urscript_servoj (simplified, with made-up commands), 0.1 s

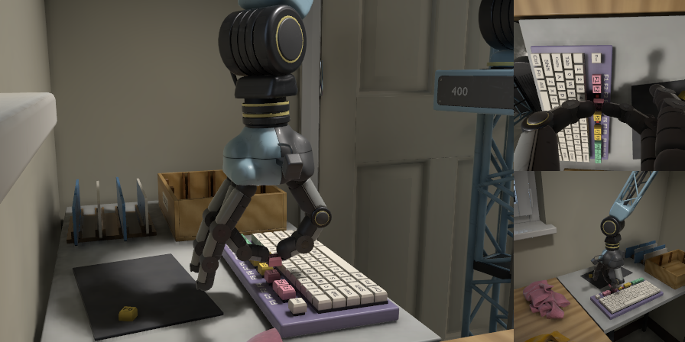R joints 8 46 14 109 -18 30 37, 673 37 66, -4 2 -100, 94 -33 -5, 10, tips 0 -19 158, 30 95 177, 0 14 160, -30 95 176. Torso joints 534. Base. Camera 1053 587 306, -53 -82 -18, -84 54 0
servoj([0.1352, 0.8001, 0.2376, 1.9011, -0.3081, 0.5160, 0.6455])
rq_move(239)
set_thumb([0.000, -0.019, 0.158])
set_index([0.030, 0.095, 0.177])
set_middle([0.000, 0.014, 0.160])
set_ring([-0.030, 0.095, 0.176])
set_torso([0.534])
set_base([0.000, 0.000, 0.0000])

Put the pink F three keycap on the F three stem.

servoj([0.1428, 0.8043, 0.2532, 1.9042, -0.3380, 0.5265, 0.6239])
rq_move(255)
set_thumb([0.000, -0.013, 0.155])
set_index([0.030, 0.094, 0.177])
set_middle([0.000, 0.005, 0.155])
set_base([0.000, 0.000, 0.0004])
